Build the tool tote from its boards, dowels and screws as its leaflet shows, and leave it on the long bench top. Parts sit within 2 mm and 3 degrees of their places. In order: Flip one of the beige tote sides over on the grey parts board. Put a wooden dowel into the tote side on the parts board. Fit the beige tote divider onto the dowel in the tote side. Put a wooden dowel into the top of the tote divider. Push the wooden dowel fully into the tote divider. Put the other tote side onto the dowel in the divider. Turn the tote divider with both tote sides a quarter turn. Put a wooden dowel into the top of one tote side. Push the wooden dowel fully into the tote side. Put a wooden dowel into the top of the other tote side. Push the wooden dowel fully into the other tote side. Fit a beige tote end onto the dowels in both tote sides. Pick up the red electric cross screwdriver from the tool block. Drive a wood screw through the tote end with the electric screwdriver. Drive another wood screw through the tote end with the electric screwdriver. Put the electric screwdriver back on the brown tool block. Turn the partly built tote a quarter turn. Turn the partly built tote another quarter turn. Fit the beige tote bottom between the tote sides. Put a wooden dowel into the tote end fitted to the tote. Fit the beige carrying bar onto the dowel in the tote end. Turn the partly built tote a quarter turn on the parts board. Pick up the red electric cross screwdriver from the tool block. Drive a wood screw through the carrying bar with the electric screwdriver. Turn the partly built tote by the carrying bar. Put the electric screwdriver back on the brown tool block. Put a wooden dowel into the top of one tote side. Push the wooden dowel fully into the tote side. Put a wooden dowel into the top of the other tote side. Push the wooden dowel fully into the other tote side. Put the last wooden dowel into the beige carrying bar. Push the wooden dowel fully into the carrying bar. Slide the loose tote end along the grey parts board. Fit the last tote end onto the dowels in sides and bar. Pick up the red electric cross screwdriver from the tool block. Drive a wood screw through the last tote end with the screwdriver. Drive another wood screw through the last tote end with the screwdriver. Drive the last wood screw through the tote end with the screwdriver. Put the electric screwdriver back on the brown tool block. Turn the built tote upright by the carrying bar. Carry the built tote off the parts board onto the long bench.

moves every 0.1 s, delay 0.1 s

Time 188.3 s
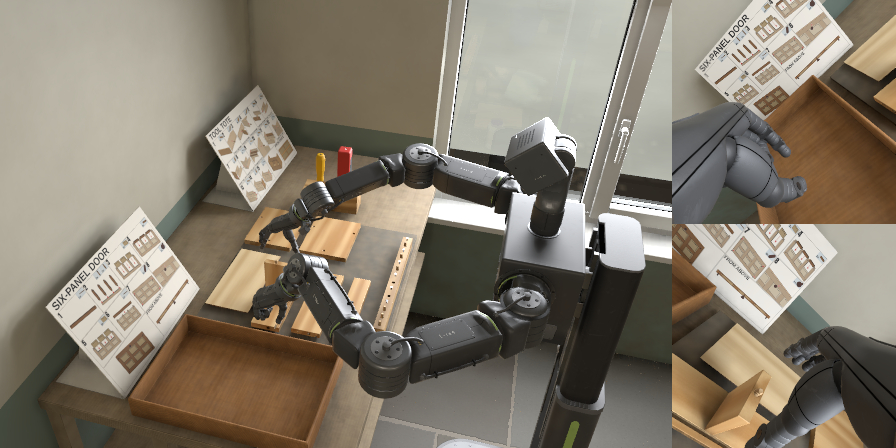C535 R465777609497600501404497529081t512489603i518589604m503589605r489589602l477584588e559726634 L464771536500600499596499471014t513479604i513442606m505464563r491466556l482467550e524730463

R511489498
R523485496500500499500
R535483493500499498500
R546490491499499498500
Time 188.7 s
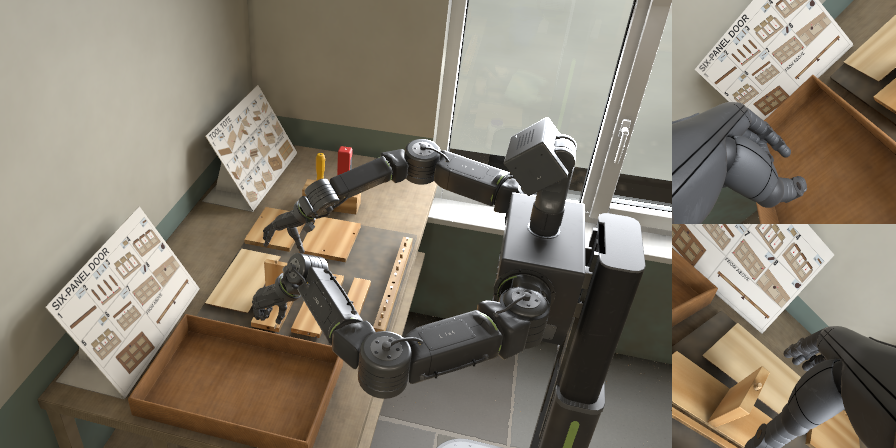C535 R470774608497600501404497529081t512489603i518589604m503590605r489590602l477585587e560724636 L464771536500600499596499471014t513479604i513442606m505464563r491466556l482467550e524730463

R551499490499499498500
R546517491
R537532492
R525549495500499498500
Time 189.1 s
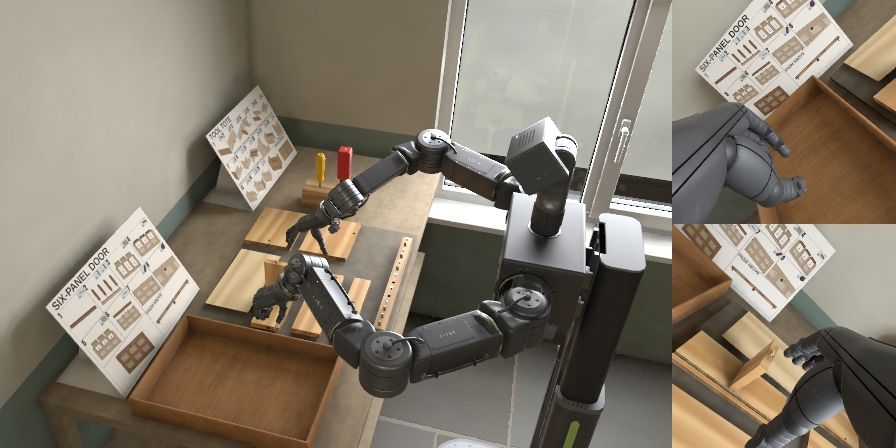C535 R485775605498600500404498528081t512489603i518589604m503590605r489590602l477585587e567722645 L465771536500600499596500471014t513479604i513442606m505464563r491466556l482467550e524730463

R516559497
R510563498 L501500500
R508561498
R506554499
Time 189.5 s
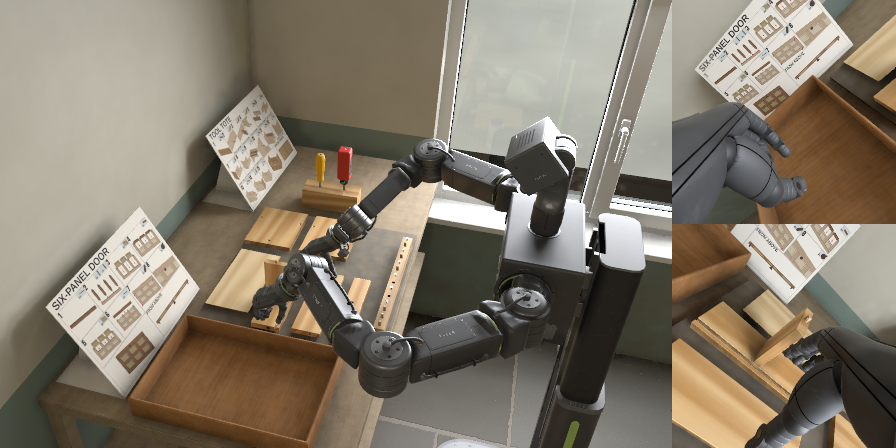C535 R490795604500600500404500528081t512489603i518589604m503590605r489590602l477585587e568730647 L464771536500600499596499471014t513479604i513442606m505464563r491466556l482467550e524730463

R505545500
R503533500
R502522500
R501511500
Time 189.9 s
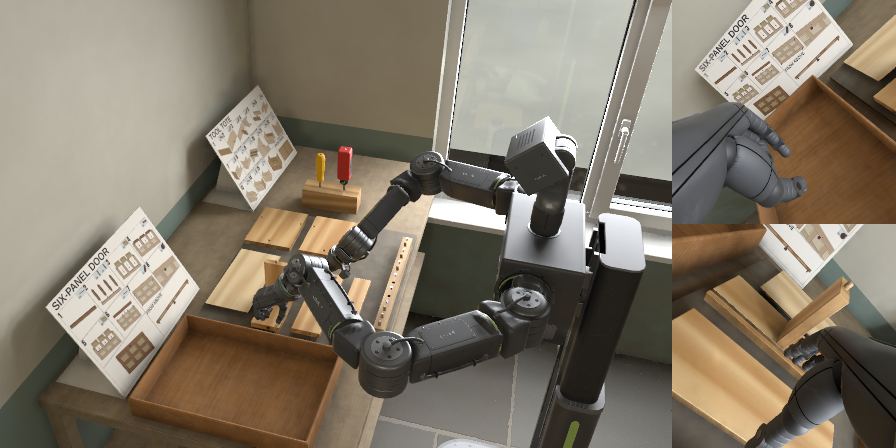C535 R492810604500600500404500528081t512489603i518589604m503590605r489590602l477585587e568739646 L465771536500600499596499471014t513479604i513442606m505464563r491466556l482467550e524730463

hold
hold
hold
R501501500
R501505500
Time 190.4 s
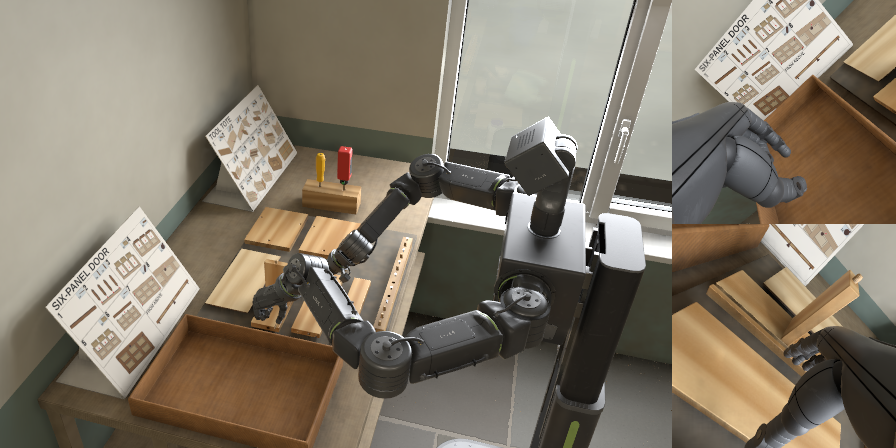C535 R491812604500600500404500527081t512489603i518589604m503590605r489590602l477585587e567741645 L465771536500600499596499471014t513479604i513442606m505464563r491466556l482467550e524730463

R501510500
R501514500
R501516500
R500517500
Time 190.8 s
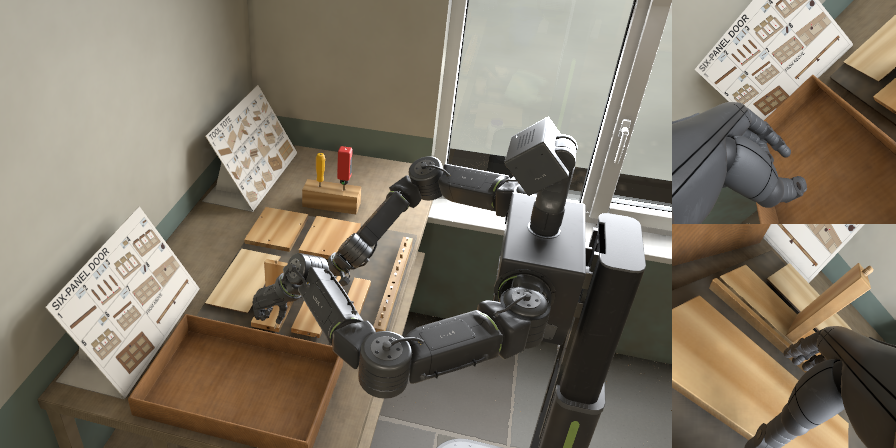C535 R491815603500600500404500527081t512489603i518589604m503590605r489590602l477585587e567742644 L464771536500600499596499471014t513479604i513442606m505464563r491466556l482467550e524730463

R501514500
R501510500499500500500
R501505500
hold
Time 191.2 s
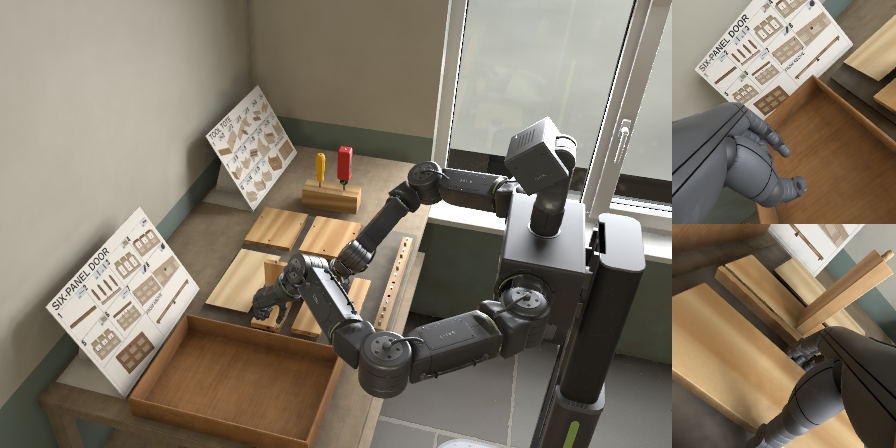C535 R491820603500600500404500528081t512489603i518589604m503590605r489590602l477585587e567745643 L464771536500600499596499471014t513479604i513442606m505464563r491466556l482467550e524730463

R501500500
hold
Rt500505501i500495501m500494500r500494500l500495503
Rt500511501i500489501m500489500r500489500
Rt500509502i500495501m500496500r500493500l500497501
Rt500509503r500497500
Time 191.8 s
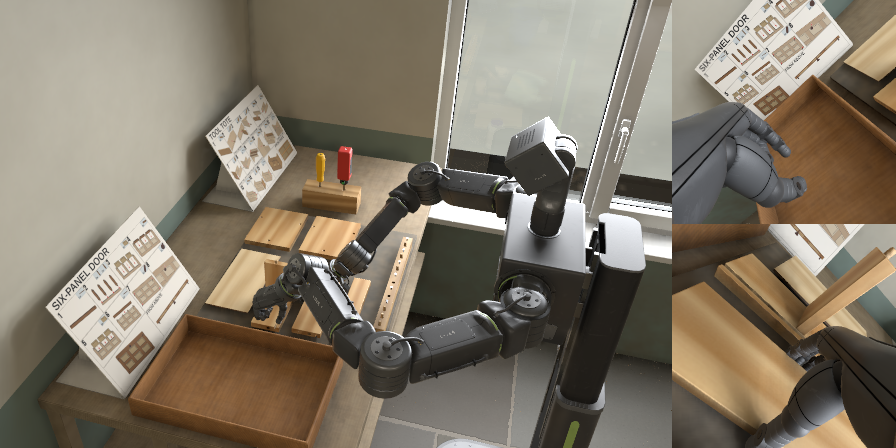C535 R491820603500600500404500528081t512491604i518586605m503587605r489586602l477583589e567746643 L464771536500600499596499471014t513479604i513442606m505464563r491466556l482467550e524730463

Rt500510503i500499501
Rt500515502i500492501m500496501l500497501
Rt500515502i499490501m500494501
Rt500516501i499489501r500496501
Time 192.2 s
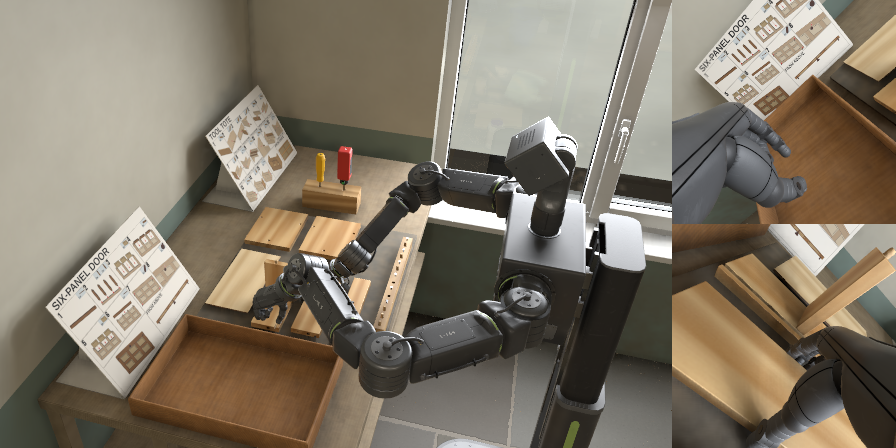C535 R491820603500600499404500528079t513494605i518585605m503585605r489584602l477580589e567746643 L465771536500600499596499471014t513479604i513442606m505464563r491466556l482467550e524730463

Rt500517501
Rt500518501i500490501m500494500
Rt499519502i500489502r501496501
hold
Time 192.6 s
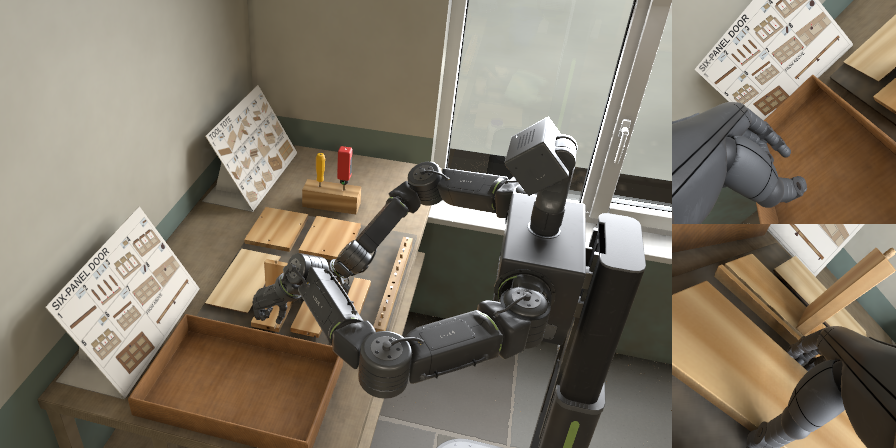C535 R491820603500600500404500528076t513495604i517583605m503584605r489583602l477578590e567746643 L465771536500600499596499471014t513479604i513442606m505464563r491466556l482467550e524730463

Rt499521502i500488502m500493501
Rt499523501i500487501m500493500r500497500
R501499500
R501495500t500525501i500486501m500492500r500496501
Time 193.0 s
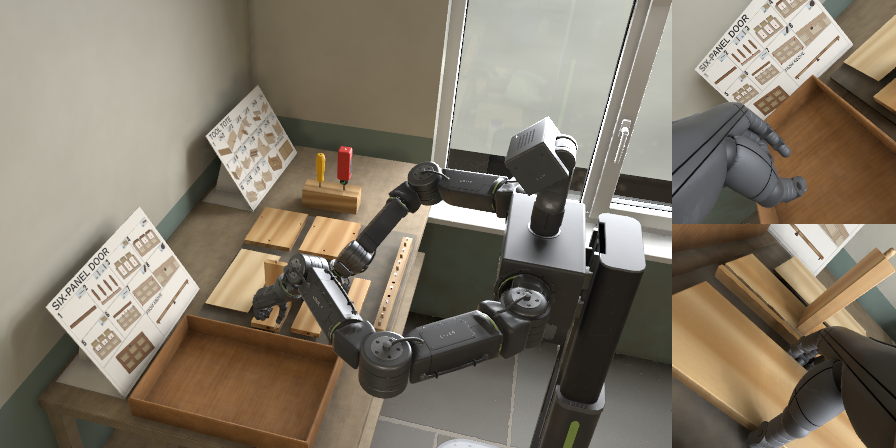C535 R491820603500600500404500528075t512495604i518583605m503584605r489584602l477578590e567746643 L465771536500600499596499471014t513479604i513442606m505464563r491466556l482467550e524730463

R501490500t500526501i500485502r500495501
R501479500501501500500t500527501i500484502m501491501
R501469500t500529501
R501457500t500530500i499483501m500490500
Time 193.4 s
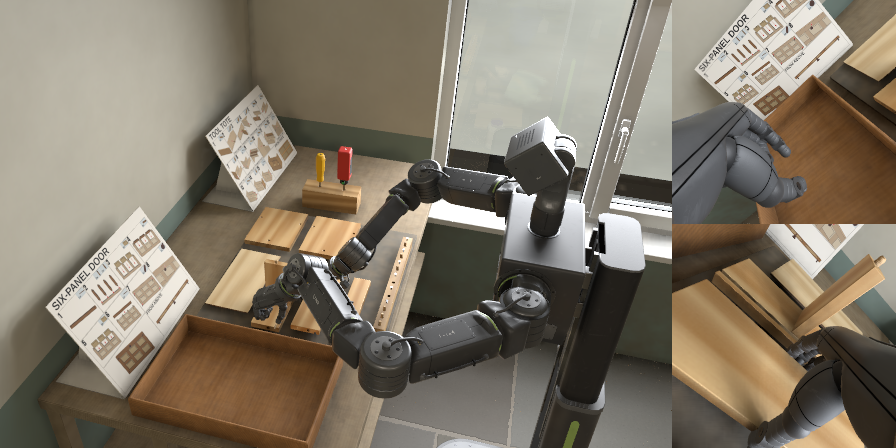C535 R491817603500600500404500528075t512496604i518583605m504583605r489584602l477578590e567744644 L464771536500600499596499471014t513479604i513442606m505464563r491466556l482467550e524730463

R501449500
R501441500t500532500i499481502r501495501
R500437500t500534499m500490500
R498437501
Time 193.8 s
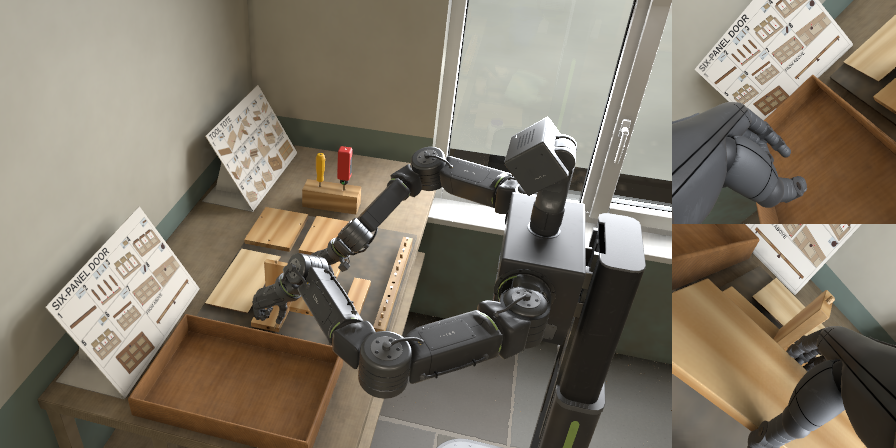C535 R491799603500600501404500528075t512496604i518583605m503583605r489583602l477578590e568736646 L464771536500600499596499471014t513479604i513442606m505464563r491466556l482467550e524730463

R494440501t501536499i500479501m501489500
R483451503t501537498i500478501m501488500
R471463505t501538498i500477501
R456478508t501540497i499477501
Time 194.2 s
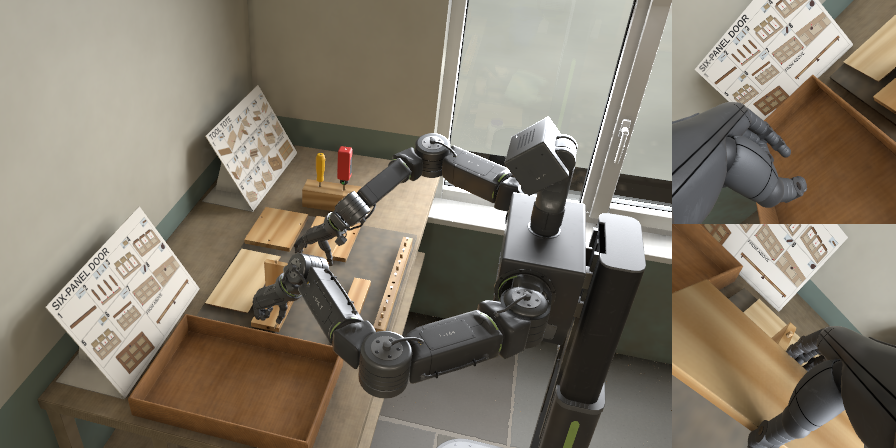C535 R489782604500600500404500528075t512496604i518583605m504583605r490584603l477578590e568726647 L465771536500600499596499471014t513479604i513442606m505464563r491466556l482467550e524730463

R448489510
R448499510t501542497i499476501m500487500r500494501
R456505509t501543496i499475501m500486500
R470511507t501544495i499474500
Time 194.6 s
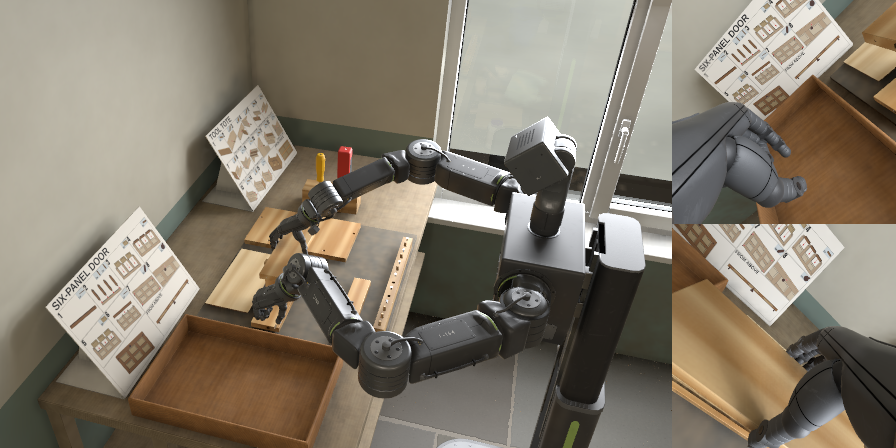C535 R470777607501600500404501528075t512496605i518583605m504584605r490584603l477578590e561725638 L464771536500600499596499471014t513479604i513442606m505464563r491466556l482467550e524730463

R483514504t502545495m500485500
R493514502t502546494i500473500r500493501
R498511501t502547493i500472500m500484499
R501506501500499501500
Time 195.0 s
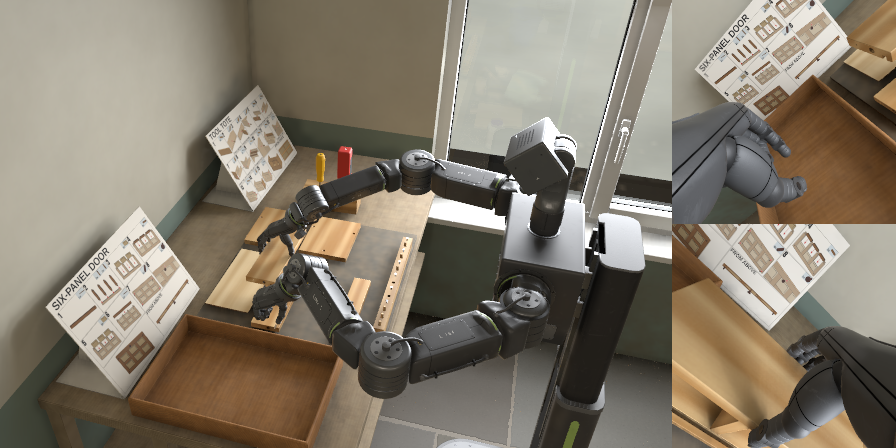C535 R464781609501600500404501528074t513497605i518583605m503584605r489584603l477578590e557729630 L464771536500600499596499471014t513479604i513442606m505464563r491466556l482467550e524730463

Rt502549492i499470500m500483499
Rt502550492
Rt502551491i499469499r501492501
Rt502553490i499468499m500482499
hold
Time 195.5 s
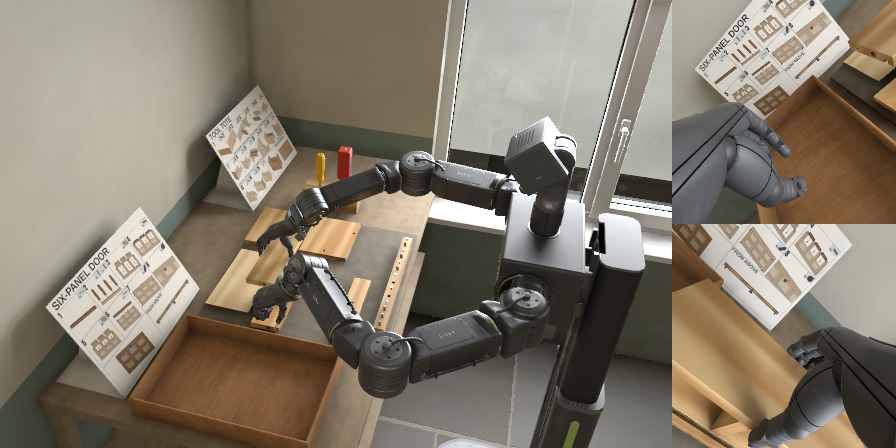C535 R463783609500600500404500527074t512497604i518583605m503584605r489584603l477578590e557730630 L464771536500600499596499471014t513479604i513442606m505464563r491466556l482467550e524730463

R502500500t503555489i499467499
R502500500501500500500
R503502500502500500500t503557488i500465499m501481499
R504502500t503558487r500491501
R504503500502499500500t503559486i499464498m501480499
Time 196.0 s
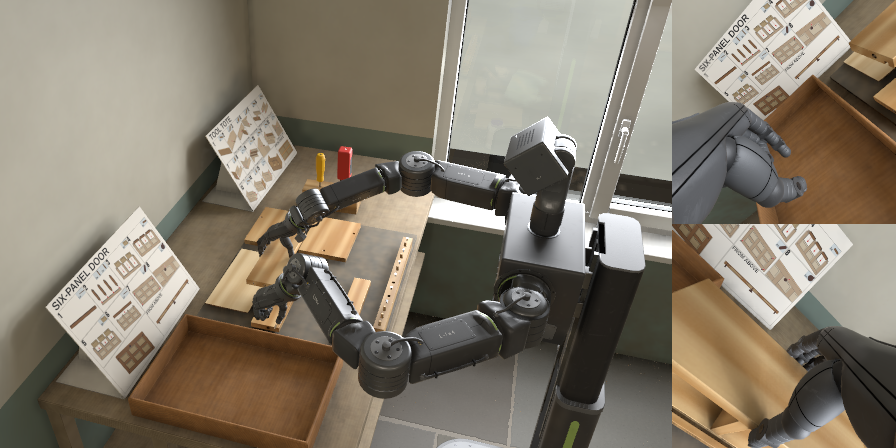C535 R464783609500600502404500527074t512497605i518583605m503584605r489584603l477578590e557730630 L464771536500600499596499471014t513479604i513442606m505464563r491466556l482467550e524730463

R503503500
R503504500t503560485i499463498
R502503500
R502502500
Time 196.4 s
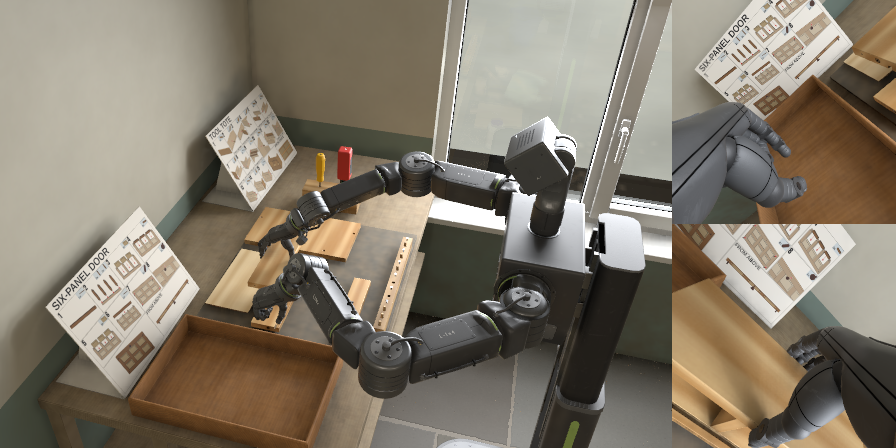C535 R464785609500600503404500527074t512497605i518583605m503584605r489584603l477578590e557731630 L464771536500600499596499471014t513479604i513442606m505464563r491466556l482467550e524730463

R502501501
hold
R502500501
hold
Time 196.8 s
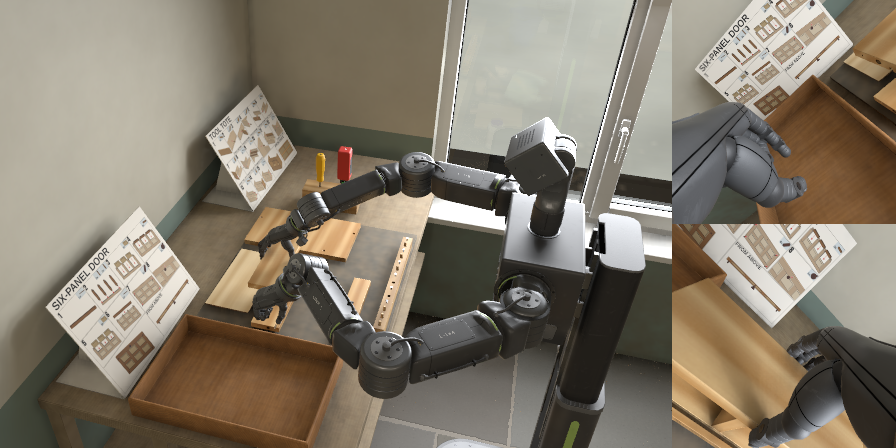C535 R464785609500600503404499527074t512497605i518583605m504584605r489584603l477578590e557731631 L464771536500600499596499471014t513479604i513442606m505464563r491466556l482467550e524730463

hold
hold
hold
R502501500
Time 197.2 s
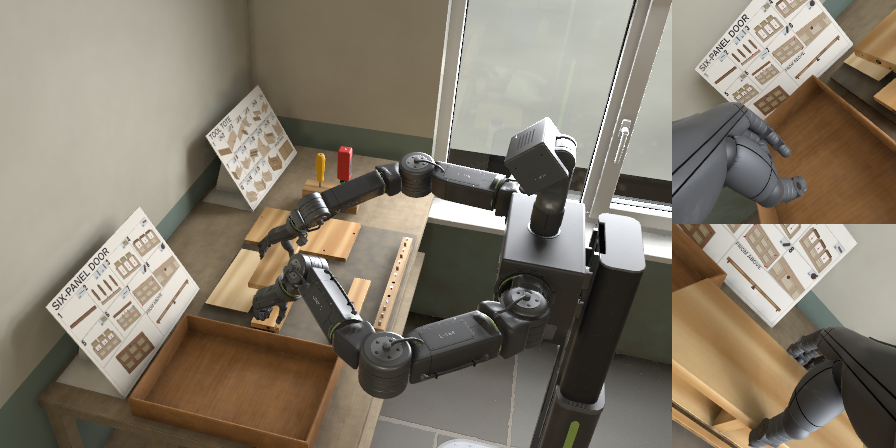C535 R464785609500600503404499527074t512497605i518583605m504584605r489584603l477578590e557731630 L464771536500600499596499471014t513479604i513442606m505464563r491466556l482467550e524730463

R502502500
R502503501
R502505501
R502506501
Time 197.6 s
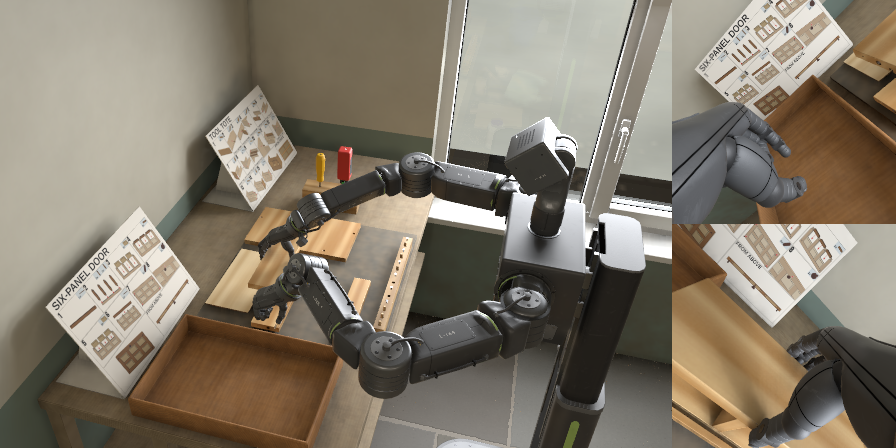C535 R464786609500600503404499527074t512497605i518584605m504584605r489584603l477578590e557731630 L465771536500600499596499471014t513479604i513442606m505464563r491466556l482467550e524730463

R502508501
R502509501
R501510501
R501511501
